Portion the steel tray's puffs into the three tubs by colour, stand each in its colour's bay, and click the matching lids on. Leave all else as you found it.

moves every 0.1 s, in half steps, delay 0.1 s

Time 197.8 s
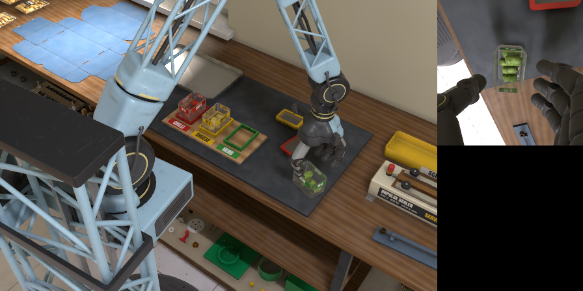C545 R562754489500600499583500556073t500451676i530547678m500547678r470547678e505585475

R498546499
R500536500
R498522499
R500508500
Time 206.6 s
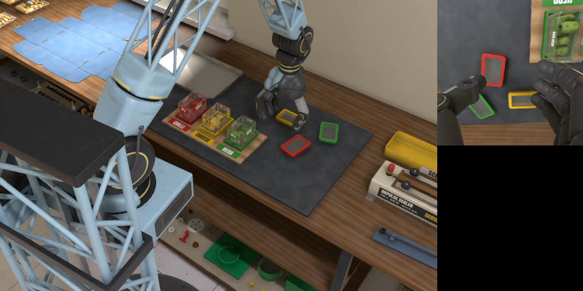C545 R548748530500600500428500570073t500451676i530547678m500547678r470547678e502584479

R549552490501510498500
R521552495501508498500
R505540498499506497500
R502524501
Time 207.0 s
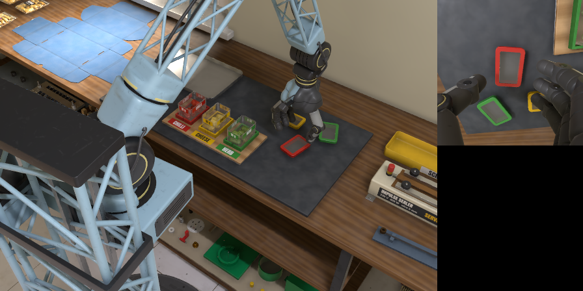C545 R557758528499600500433499575073t500451676i530547678m500547678r470547678e512592481

hold
R498502499
hold
hold
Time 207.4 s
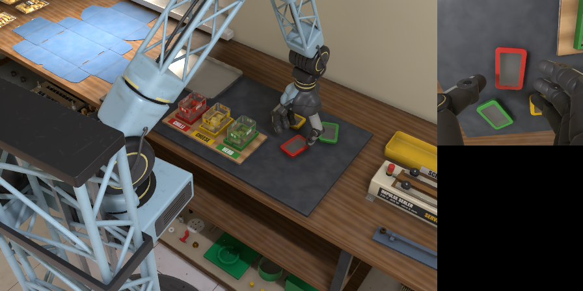C545 R557760528500600500434500575073t500451676i530547678m500547678r470547678e513594483

R500514500
R500532500
R500548500502502501500
R499550497
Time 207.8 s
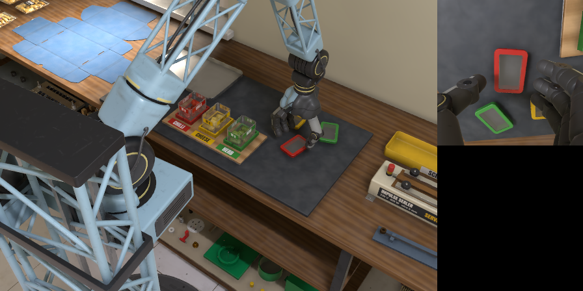C545 R557764528500600500434500575073t500451676i530547678m500547678r470547678e514596484

R499538497500500500500
R498522499
hold
R501502498
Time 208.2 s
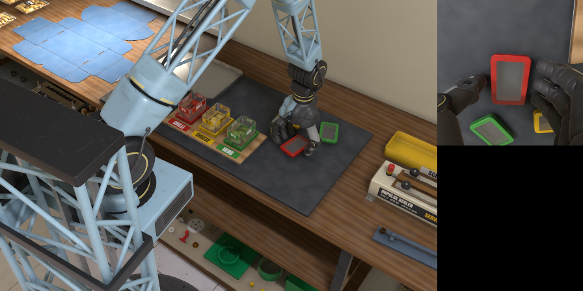C545 R557771528500600500434500575073t500451676i530547678m500547678r470547678e518601487

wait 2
Rt500502500i500498500m500498500r500498500
Rt500505500i500495500m500495500r500495500
hold
Rt500505500i500495500m500495500r500495500
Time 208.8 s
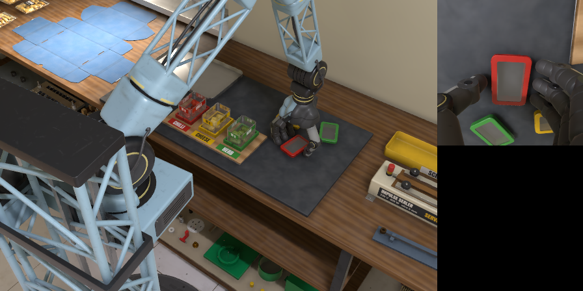C545 R557771528500600500434500575068t500453676i530545678m500545678r470545678e518601487

Rt500505500i500495500m500495500r500495500
Rt500505500i500495500m500495500r500495500
Rt500505500i500495500m500495500r500495500
Rt500505500i500495500m500495500r500495500
